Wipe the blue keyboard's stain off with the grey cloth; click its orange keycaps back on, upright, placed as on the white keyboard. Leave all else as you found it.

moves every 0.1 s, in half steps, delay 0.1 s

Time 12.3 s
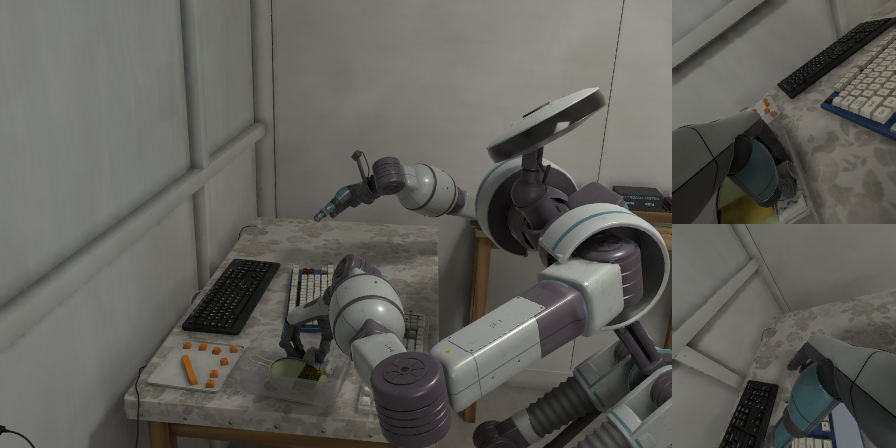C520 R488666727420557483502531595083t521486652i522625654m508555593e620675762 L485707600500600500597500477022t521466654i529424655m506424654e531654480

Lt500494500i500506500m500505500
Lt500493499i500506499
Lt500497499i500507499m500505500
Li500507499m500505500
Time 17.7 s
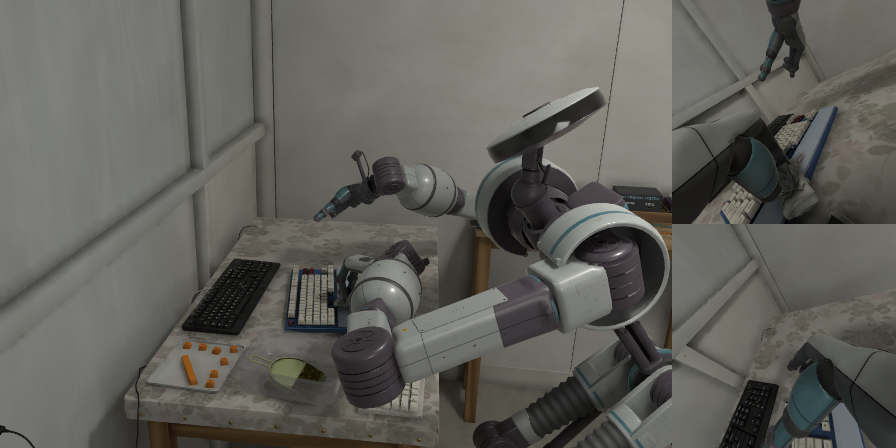C520 R488666727420557483502531595083t521486652i522625654m508555593e620675762 L510701666474593526566537434005t523460654i526432656m505437655e516666522

L498506548
L497506568
L498506574
L498506564
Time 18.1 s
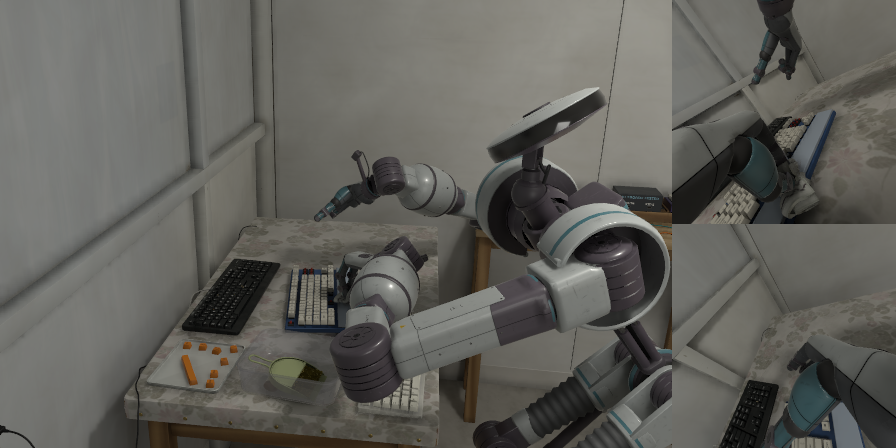C520 R488666727420557483502531595083t521486652i522625654m508555593e620675762 L510701674474593526566537434005t523460654i526432656m505437655e515667530

hold
L498506494503500501500
L498506458
L498506432
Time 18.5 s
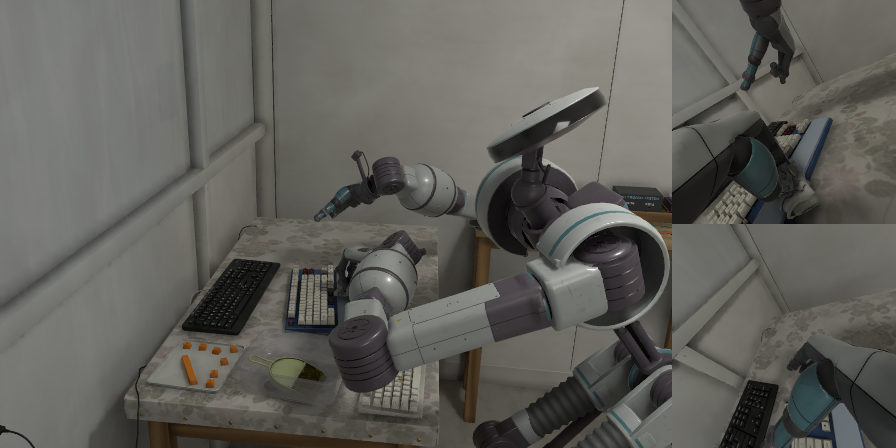C520 R488666727420557483502531595083t521486652i522625654m508555593e620675762 L510701681474593526566537434005t523460654i526432656m505437655e515669537

L499506427
L498506436
L498508458
hold
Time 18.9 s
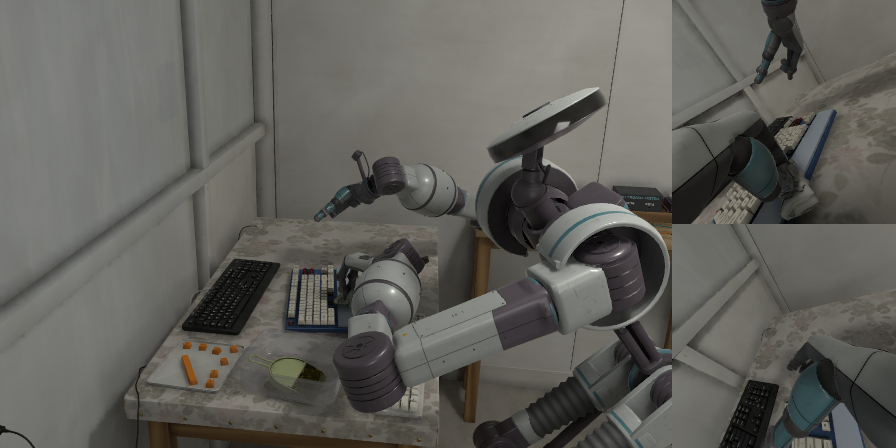C520 R488666727419557483502531595083t521486652i522625654m508555593e620675762 L510701669474593527566538435005t523460654i526432656m505437655e517671524

hold
hold
hold
R472500501512496497500t500501500i499498500 L494488485500498500500e495482489
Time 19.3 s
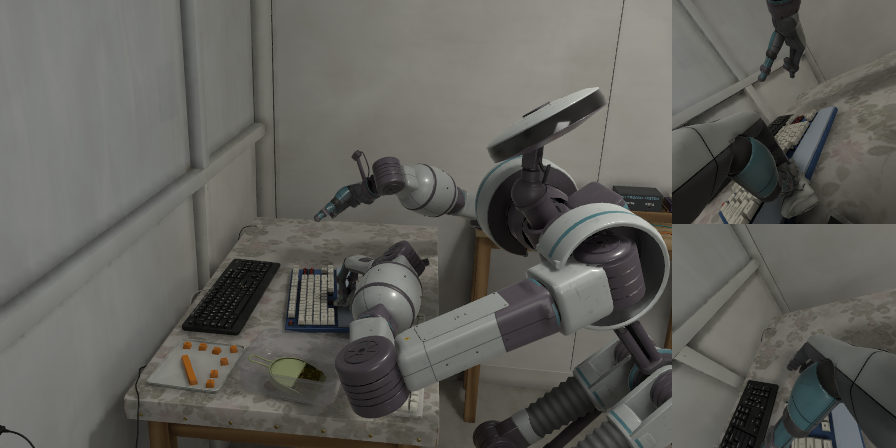C520 R488666727420557483502531595083t521486652i522625654m508555593e620675762 L511701666474593527566537434005t523460654i526432656m505437655e518671521

R444500501525490492500t500505501i499494500 L485466469500494500500e495470476
R414500496537482489500t500508501i500492500e422406532 L477440453500490500500e496460465
R400500489542478487500t500510501i500493499 L476426445502488499500e497456460
R397500481544478486500t500510500 L477420444502486499500e496452458
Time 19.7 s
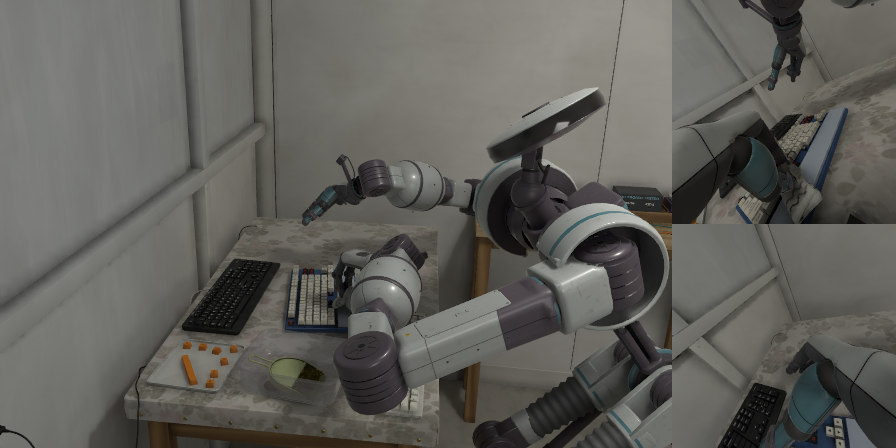C520 R476666726424564487495514599072t522493653i521616656m508555593e612664766 L508693660473593526569537438005t523460654i526432656m505437655e517666517

R405502474542478485500t500511500i500495499 L479428444502486499500e501456459
R412502469539478484500t500511500i500493500 L477434444500488500500e502458458
R415506461537476485500t500511500i500490496 L474448437500488500500e509466449
R417508450534474484500t500510497i501489491e391354466 L471460428500488500500e516472439
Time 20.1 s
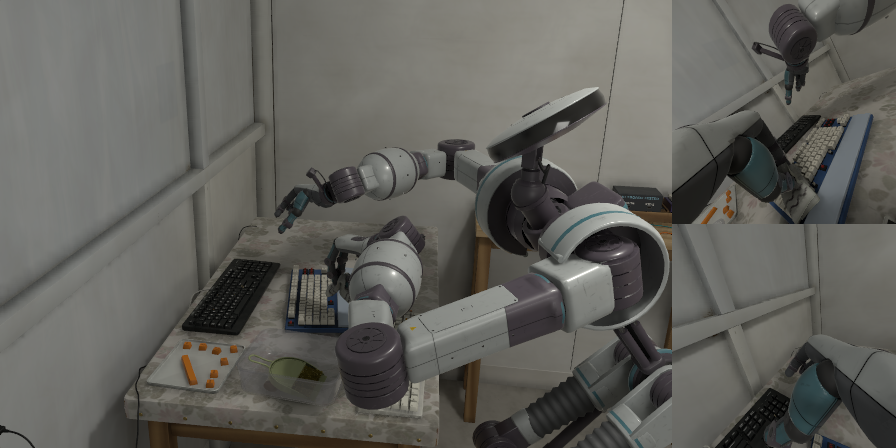C520 R458667722433574496480487597055t522506653i522608655m508555593e592634769 L503679649471593524574538444005t522460654i526432656m505436655e517657509

R418508441534472482500t501511490i502490485e388368453 L467472418502486499500e525482427
R418512425537468479500t502511483i503491484e382380438 L460484406502484499500e535488417
R414514410538462476500t502509483i502491489 L455492395502484499500e546492406
R419520395537458474500t501507489i501491495 L451498390494478485500e539474420
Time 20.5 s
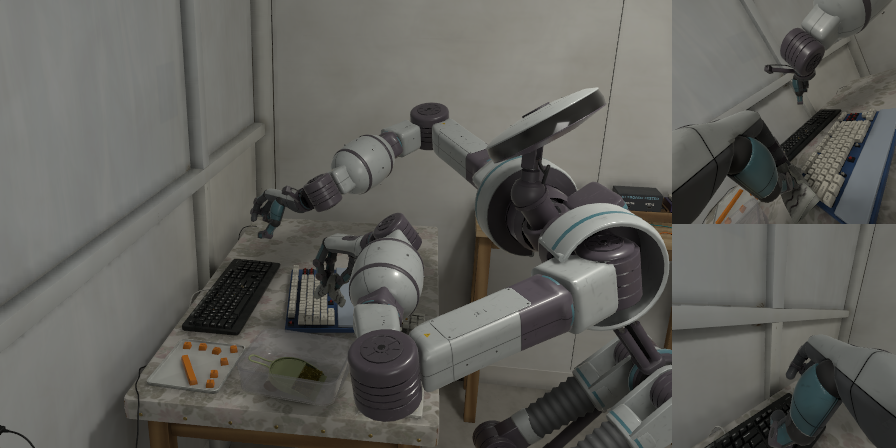C520 R441669709443582503458468585032t523521641i524593637m508555593e569606760 L496674631469592522579538452006t522460654i526432656m505436655e522653495

R424522386534456473500t500507495i501491499 L447500392485470467500e519454451
R430526381530454473500t500509499i501495500 L448504404477464455500e500442485
R437532381527452470500t500501501i500499500 L455516417474464452500i503524490e492452501
R442532379522450469500t501503499i501494498m500500498 L465548434481472463500t503467488e497482503
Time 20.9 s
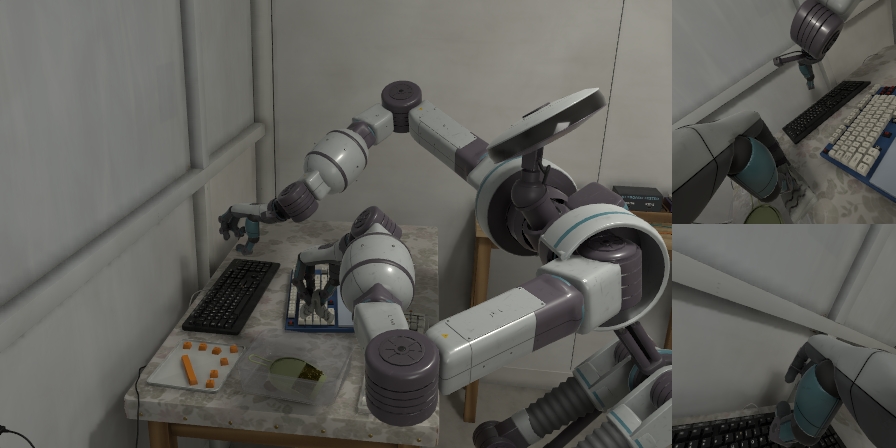C520 R426675687458590508429462559019t524530633i526584635m508555593e546588741 L487675610487599508593515467006t521461654i526433656m505436655e527646483

R447534375516448470500t500499500i500499500m500499500 L477584453489484479500
R451536373512448471500t500503500m500500501e434490423 L489612472494494491500
R453540374508448471500t500502499i500499500m500500501e437522441 L495614489
R453548379504448472500t500508498i501493498m500500497e439560462 L499594498
